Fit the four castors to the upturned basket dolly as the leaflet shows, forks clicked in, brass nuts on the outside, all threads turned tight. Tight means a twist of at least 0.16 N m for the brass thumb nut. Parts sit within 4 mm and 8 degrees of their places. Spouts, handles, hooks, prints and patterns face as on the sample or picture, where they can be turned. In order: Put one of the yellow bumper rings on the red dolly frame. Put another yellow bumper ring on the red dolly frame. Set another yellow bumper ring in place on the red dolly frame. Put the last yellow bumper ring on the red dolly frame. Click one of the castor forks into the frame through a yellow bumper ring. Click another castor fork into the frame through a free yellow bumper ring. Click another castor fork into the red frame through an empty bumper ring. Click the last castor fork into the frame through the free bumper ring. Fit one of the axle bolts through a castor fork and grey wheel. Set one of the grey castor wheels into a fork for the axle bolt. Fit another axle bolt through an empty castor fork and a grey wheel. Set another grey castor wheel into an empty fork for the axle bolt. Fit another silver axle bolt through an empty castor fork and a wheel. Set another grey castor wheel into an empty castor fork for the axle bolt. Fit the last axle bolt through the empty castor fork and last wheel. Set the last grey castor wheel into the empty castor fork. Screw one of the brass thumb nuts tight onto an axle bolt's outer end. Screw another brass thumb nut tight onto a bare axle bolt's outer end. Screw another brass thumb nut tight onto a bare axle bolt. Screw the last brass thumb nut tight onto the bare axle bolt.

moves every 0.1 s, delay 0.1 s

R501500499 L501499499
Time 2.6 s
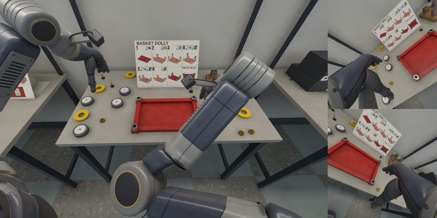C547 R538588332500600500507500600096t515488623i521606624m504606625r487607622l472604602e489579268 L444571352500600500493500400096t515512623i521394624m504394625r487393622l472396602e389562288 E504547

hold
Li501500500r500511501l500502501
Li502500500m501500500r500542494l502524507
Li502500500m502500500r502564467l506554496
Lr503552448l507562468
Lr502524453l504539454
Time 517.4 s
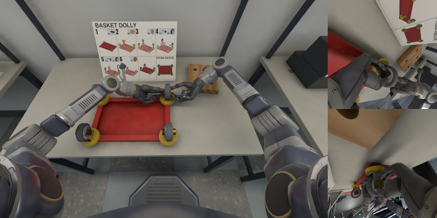C557 R513628357400501499501582443019t514530624i523564625m506564625r490541558l479539553e587596298 L498628357600501501501406465018t516470624i524436625m506437625r490457556l478459551e402601281 E500557

Rm500494498
R500499498500500500500i499495499l500501499
Ri499495499m500494498r500502499 L500499500t499484495m499506498
Rl500501499
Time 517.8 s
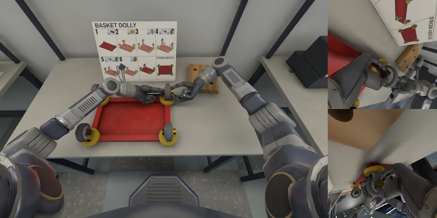C557 R513627357400500499501579439020t514530624i524565625m506564625r490542556l478541552e586596299 L498628356600501502501408461018t516470624i524436625m506437625r490457556l478459551e402602280 E500557

Rt502513496i499494498
R499500499t503515496i499493498m500493497
Rt502513496i499494498
Rt502512497i499495499m500494498
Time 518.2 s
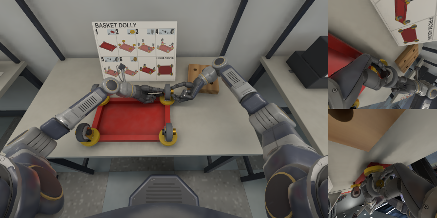C557 R513628357400500499501579439019t515530624i524565625m506564625r490543556l478542551e586596299 L498628357600501502501408462018t515470624i524436625m505437625r490457556l478459551e402602280 E500557

Rt502513497
hold
Rt503515495i499494498m499493497
Rt503516495i499493498 L500499499500501499500
R499500499502500500500t502512497i499495499m500494498 L500499499498501499500
R499500499511500500500t501504500i500498500m501498500 L500499499491500500500
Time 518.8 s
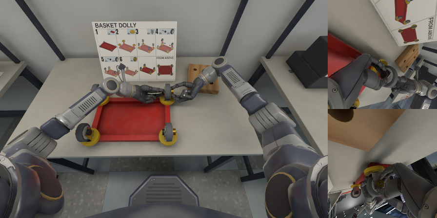C557 R513628357400500499501579439019t515530624i524565625m506564625r490543556l478542551e585596299 L498628357600500501501408462018t515470624i524436625m505437625r490457556l478459551e402602280 E500557

R499500498523500500500t500499500i500501500m501501500e516507485 L500499499481500500500
R499500499537500500500t499498500i500502500m500503500 L500500499470500499500
R499500499547500500500t499498500i500503500m500504500 L500500499462500499500e512479531
R499499499551500501500 L500500498458501500500
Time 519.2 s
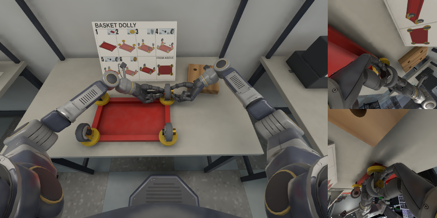C557 R513628357400501499501595468023t516527625i523566625m506564625r490543556l478542551e592599292 L498628357600500501500401488018t513470624i524437625m505436625r490457556l478459551e403598287 E500557

R499499498551499501500e504531456 L500500498457501500500
R499498499551500501500i501502500 L500500498457500499500t503485496
R498498499550500501500t500505499i501497500m500496500r500497510l501498509e486533455 L500500499459500499500
R498499499541500500500t500506499i500499500m500499500 L500500499467500499500
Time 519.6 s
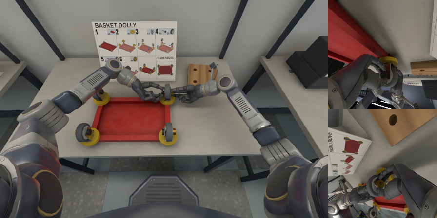C557 R513628356400500499500590543027t515526625i523568625m506567625r490543556l478542551e594613272 L498628357600500501500414551018t513470624i524437625m505436625r490457556l478459551e412591300 E500557

R499499499528500500500t501511497i499496499m500497499r500498507l501499506 L500499499477500500500
R499500498505500500500t500511497r500501499l500500499 L500500498496500500500
R498501499482500500500t499509498r500500497 L500500499515500500500e486500493
R498502499464500500500t499509498r500500497 L499500499530500500500
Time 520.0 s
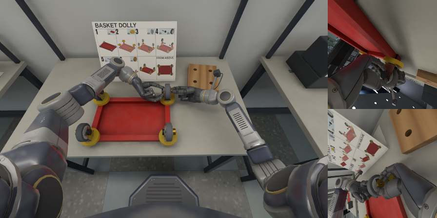C557 R513627357400501499500567575022t517529624i523566625m506566625r490540564l479540558e588620262 L498627357600500501499435576018t513470624i524437625m505437625r490457556l478459551e421589305 E500557

R499502499453500500500t501510498m500496499r500500497l500501498e518467545 L499500499539500500500
R499501499448500499500t502511498i500497500 L500500499543500500500
R499501499446500499500t503513497m499496499r500501498l501501498 L500500499544500501500e474511472
R499501499446500499500t503515496i500496499m499495498r500501498l500501498 L500499500543500501500
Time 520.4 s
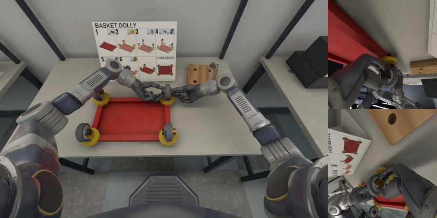C557 R513628357400500499500598522021t515529624i523565624m507565625r490541560l478540555e595609279 L498628357600500501500405532018t515470624i524436625m505437625r490457556l478459551e409593296 E500557

R499500499449500499500t504516495m499494498 L500499500541500500500
R499499499458500499500t504517495i499496499r500501498l500501498 L500499500534499500500e491518474
R499499498470500500500t503513496i499497499m500496498 L500499500523499500500
R499499498493499500500t501504500i500499500m500498500r500500501l501500500e495494508 L500499500504500500500
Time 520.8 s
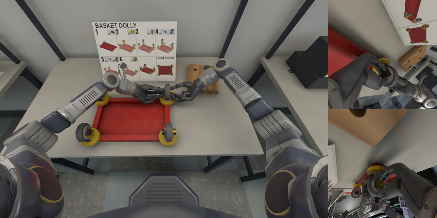C557 R513628357400501500501588453020t515530624i524564624m506565624r490542558l478541553e589598295 L498628357600500500500404473018t516470624i524436625m505437625r490457556l478459551e402600284 E500557

R499499498516499500500t499498500i500501500m500501500l500499501 L500499499486500500500
R499500498534500500500t499497500i500502500m500502500 L500499499470500499500
R499500498545500500500e520521465 L500500499461500499500e513480531
R500499499551500501500 L500500499457500500500
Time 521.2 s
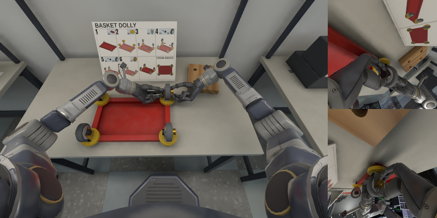C557 R513628357400501499501595468024t515527625i523565624m506565624r490542559l478541553e591600292 L498628357600500501500401488018t514470624i524437625m505437625r490457556l478459551e403597287 E500557

R499499499552499501500 L500500499457500500500
R499498499551500500500m500499500e495532455 L500500499457500499500
R499498499549500500500t500504500i501499501m501498501r500499507l501498506 L500500498459500499500
R499499499541500500500t500501500m501497501 L500500498466500500500
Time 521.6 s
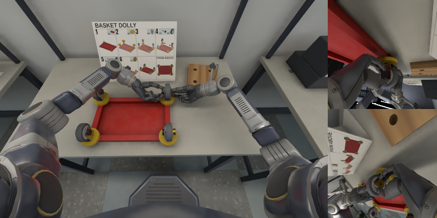C557 R513628356400501499500590543026t515526624i523566624m506567624r490542559l478541553e594613272 L498628357600500501500414550018t514470624i524437625m505437625r490457556l478459551e413591300 E500557

R499499499528500500500t500502500i500502501m500501501 L500499499477500500500
R499500499505500500500t500509498i499500500m500499499r499500500l500501500e499502498 L499499499496500500500
R498500498482500501500t499515496i499497499m500496498r500500497l500500498e513487517 L499500499515500500500e486499494
R498501498464500500500t500518494i499495498m500494497l501500497 L500500499530500500500
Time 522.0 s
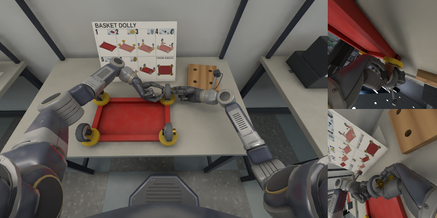C557 R513627357400501500500567574024t517527625i523567625m506566625r490541566l479539559e589620262 L498627357600500501500434575018t513470624i524437625m505436625r490457556l478459551e421589305 E500557

R499501499454499500500t500517495i499493498m499492497r500500497l501501497 L499500499539500500500
R499501499449500499500r500500497l501501497e510465550 L499500499543500500500e469509474
R499501499447500499500i500495499 L500500499543500500500
R499501498447500499500i500496499r500500497l500500498 L500499499543500500500
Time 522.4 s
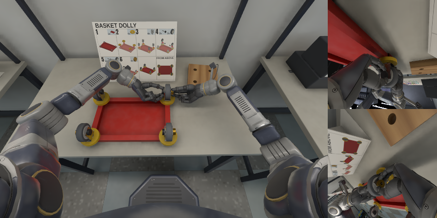C557 R513628357400500500500598521019t516530624i523564624m506565624r490541562l479540555e595608279 L498628357600500501500405531018t515470624i524437625m505437625r490457556l478459551e409592296 E500557

R499500498450499500500e481472543 L500499500541499500500e485518470
R499499498459499500500t501517495m500493498r500501497l500500498 L500499500534499500500t499484495m501505498
R499499498471500500500t501513496i499498499m500495498r500500498 L500498500524499500500
R499498498494500500500t501504499i500499500m500498499r500500501l501500500 L500498500504499500500
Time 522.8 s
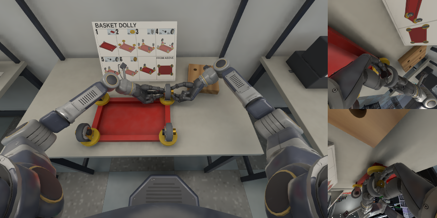C557 R513628357400501499501588452019t515530624i523563624m506565624r490541559l479540553e589597296 L498628356600500500500404473018t516470624i524437625m505438625r490457556l478459551e402599284 E500557

R499499497517499501500t501499500i500501500m499500500l500500501 L500499500485500500500
R499500497535499501500t500497500i500502500m500502500e519515474 L500499500470500500500
R499499498546500501500 L500500499461500499500
R500499498551500501500 L500500499457500499500e519481532
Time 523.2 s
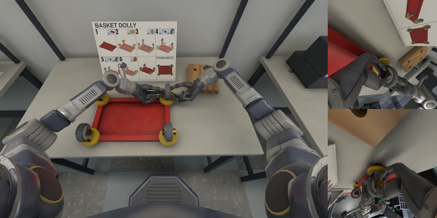C557 R513628357400501499501595467022t517527624i523564624m505565624r490541560l479540553e592599292 L498628357600501501501401488018t512470624i524437625m506436625r490457556l478459551e403597287 E500557

R500499499553499500500 L500500498457500499500
R499498499553500500500m500499500e496532455 L500500498457500500500t505484495m499507497
R499498499550500501500t499500500i501499501m500498501r500500506l500499506 L500500498459500500500
R499498499541500501500m500497501 L500499499466500499500
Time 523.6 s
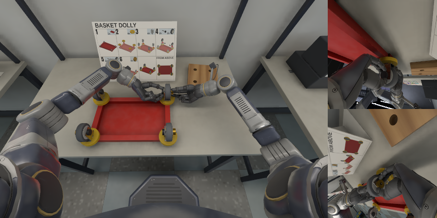C557 R513628356400501499500590543025t516526624i523566624m506567624r490541560l479540554e594613272 L498628357600500501500414550018t512470624i524437625m506436625r490457556l478459551e412590300 E500557

R499499499528500500500t500503500i500502501m500501501 L499499499477500499500
R499499499505500500500t500511498i499498499m500497499r499500500l500501500 L499500498496500499500
R498500498482500500500t501517496i499495499m500495498r500500497l501500497e513487517 L499500498515500500500e486499494
R498500499464500500500t501517495i499493498m500493497l501501497 L499500499530500500500
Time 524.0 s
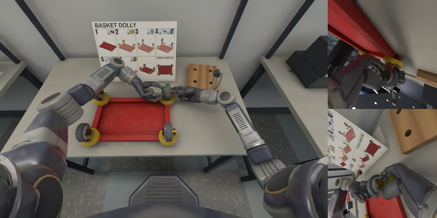C557 R513627357400501499500565576024t515527624i524566625m506566625r490541565l478539559e588620262 L498627357600500501499436577018t512470624i524437625m506436625r490457556l478459551e421589305 E500557

R499501499453500500500t503516495i499493498m500492497r500500497 L499500499539500500500
R499501499448500499500t504516495r500500497l501501498e510464549 L499500499542500500500e470509475
R499500499447500499500l500500498 L499500500543500501500
R499500499448500499500t504517495r500500497l500500498 L500499500543500501500
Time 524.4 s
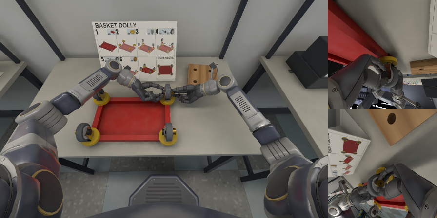C557 R513628357400500499500598521020t514529624i523564624m506564624r490541561l479540556e595608279 L498628357600500501500405532018t516470624i524436625m505437625r490457556l478459551e408591297 E500557

R499500499450500500500e481472544 L500499500542499500500t500484495m500505499e485519470
R499500499458500500500r500501497l500501498 L500499500534499500500
R499499499469500500500 L500498500525500500500
R499499499483500500500 L500498500514500500500
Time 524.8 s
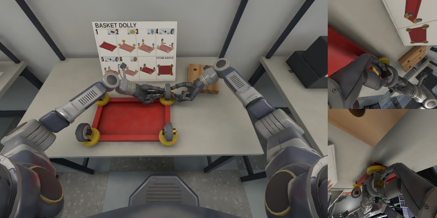C557 R513628357400501500501588452020t514529624i523564624m506564624r490541559l479540553e589597296 L498628356600501501501404473018t516470624i524436625m505438625r490457556l478459551e401599284 E500557

Rr499501498l500501498
R499499499498500500500 Lt499484495m501505498
hold
hold
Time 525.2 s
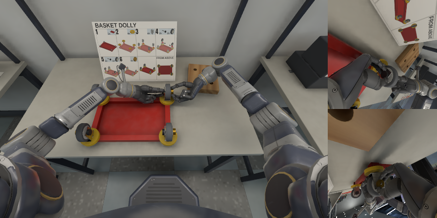C557 R513628357400501500501579439020t514530624i523564624m506564624r490542556l478542551e586595299 L498628356600501501501408461018t516470624i524436625m505437625r490457556l478459551e401601281 E500557

hold
Rt505517495r500501500
hold
hold
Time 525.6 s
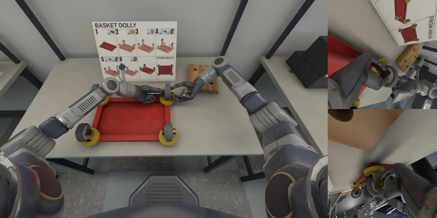C557 R513628357400501499501579439020t514530624i523564624m506564624r490542556l478542551e586595299 L498628356600501501501408461018t516470624i524436625m506437625r490457556l478459551e401601281 E500557

L500499500t498485495
R498500498502499500500t504513496i499496499m499495498 L500499500498500499500
R498500498511499500500t501504499i500498500m500498500 L500499500490500499500
R498500499523500501500t500499500i500501500m500501500 L500499500480500499500
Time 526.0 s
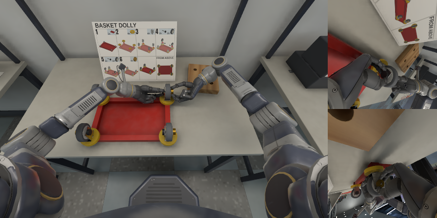C557 R513627357400501499501580440020t515530624i523565624m506564624r490543556l478542551e586595299 L498628356600501501501407462018t515470624i524436625m506437625r490457556l478459551e401601281 E500557

R498501499536500501500t499498500i500502500m501503500e520516473 L500500499470500499500e507482525
R498500499547500501500 L500500499462500499500t503485496m500507498
R499499499552500501500 L500500498458500499500
R499499499553500501500e506531455 L500500498457500499500t505484495i499506498
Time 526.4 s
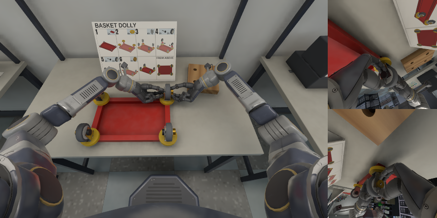C557 R513628356400500499501599485025t516526624i523566624m507566624r490543556l478542551e594602288 L498628357600500501500400503018t511470624i524437625m507436625r490457556l478459551e404594291 E500557

R498499499552500500500 L500499498457500499500
R498498499550500500500i501499501m500497501r500497510l501497509 L500499498459500499500
R498498499542500500500 L500499498466500499500e532492522
R498498499529500500500i501498501 L500499498477500499500t505484495
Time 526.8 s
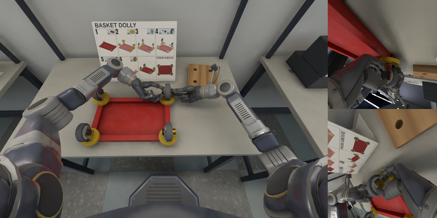C557 R513628357400501499500581558025t515526624i523567625m507566625r490542558l478541552e592616268 L498628357600500501499422563019t512470624i524437625m507436625r490457556l478459551e416590302 E500557

R498499498506500500500t499504500i500501500 L500499498496500500500
R497499498484500501500t498509498i500499499m500498499r500501499l500501499e511488516 L500499498515500500500
R497500498465500500500t499510498i499498499m499497498r500500497l500500497 L500500499530500500500
R497500498453500500500t501511497i500496499m499494498 L500500499539500500500
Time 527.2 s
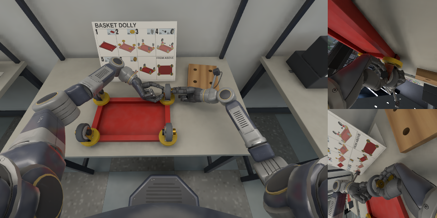C557 R513628357400500499500574568023t516527624i524566625m507565625r490540566l479539559e591618264 L498627357600500501500428570018t515470624i524436625m506437625r490457556l478459551e418588304 E500557

R498500499449500499500t503510497i499496499r500500497l501500497e509465550 L499500499543500500500
R498500499447500499500t504512497i499496499m500494498r500500497 L499500500543500500500e474511473
R498500499447500500500t505513497i499496499l501501498 L500500500543499501500
R498499499449500500500t505515496r500501497l500501498 L500499500541499500500
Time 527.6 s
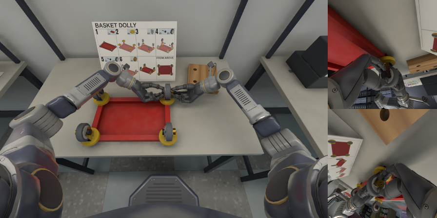C557 R513628357400501499501600502020t514528624i523564624m506563624r490540562l479539556e595604284 L498628357600500500500401516018t517470624i524436625m506438625r490457556l478459551e406592293 E500557

R498499499458500500500 L500499500534500500500
R498499499471499500500t504513497l500500499 L500498500524500500500e496512483
R498499499494499500500t501504500i500499500m500498500r500499501 L500498500504499500500t499484495i499508498
R498499498517500500500t500499500i500501500m500501500l500500501e511504490 L500499500485499499500
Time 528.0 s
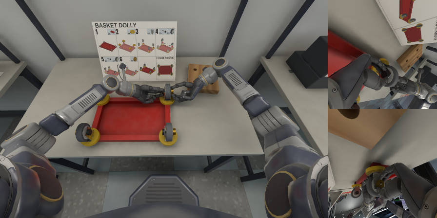C557 R513628357400500499501583444020t514528624i523564624m506563624r490541559l479540554e587596298 L498628356600501500501406466018t517470624i524436625m506438625r490457556l478459551e401600282 E500557

R499500498535500501500t500498500i500502500m500502500 L500499500471500499500
R499500499546500501500 L500500499461500499500
R499499500551500500500e514527459 L500500499457500499500e519482532
R498498499552500500500 L500500498457500499500
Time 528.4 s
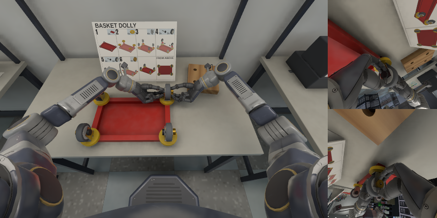C557 R513628356400500499500599486024t515526624i523566624m506564624r490540560l478540555e593602287 L498628357600500501500400503018t513470624i524437625m507436625r490457556l478459551e404594290 E500557

R498499499552500501500e496533454 L500500498457500499500
R498498499550500501500t500504500i501500501m500499501r500500506l501499505 L500500498458500499500t505484495i499506498
R498498499541500500500t500502500i500503501m500501501 L500499498466500499500
R498499499528500500500t501506499i500501501m500499500r500501504l500499503 L500499498477500499500
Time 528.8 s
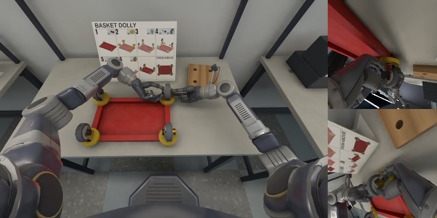C557 R513628357400501499500581559024t515526624i523566624m506565625r490540561l479540556e593616268 L498628357600500501500422563019t512471624i524438625m507436625r490457556l478459551e416589303 E500557

R498500498505500501500t500513497i499497499m500496498r500501498l500501498 L500499499496500500500
R498501498482500501500t500518495i500494498m500493497r500500497l501500497e512487517 L500500499515500500500e486498494
R498501498464499500500r500500497l501501497 L500500499530500500500
R498501499453499499500t501516495i500495499m500491497r500500497l501501498 L499500499539500500500
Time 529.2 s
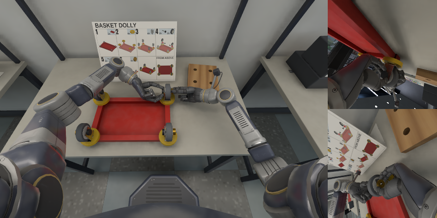C557 R513627357400500499500573568021t516529624i523565624m506565625r490540564l479540557e591618264 L498627357600500501500429570018t515470624i525437625m506437625r490457556l478459551e419588304 E500557

R498501499448500499500r500500497l500500498e508465550 L499500500543500500500
R498501498447500499500r500500497l500500498 L500500500544499501500
R499501498447500500500t502516495r500500497l500500498 L500500500543499500500e478514471
R498500498450500500500 L500499501541499500500
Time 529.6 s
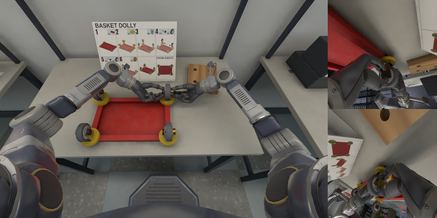C557 R513628357400501499501600502020t515529624i524564624m507565624r490540560l479540554e595604284 L498628356600500500500401516018t517471624i524437625m506438625r490457556l478459551e406593293 E500557

R498499498458500500500t503517495r500501498l500501498 L500498501534499500500
R498499498471499500500t503513497i499498500m499494499 L500498500524499500500
R498499498494499500500t501504499i500499500m500498499r499500500l501500500e495494507 L500498500505500500500t499484495m500504498
R498499497517500501500t500499500i500501500m500501500r500499501l500499501 L500499501486500499500
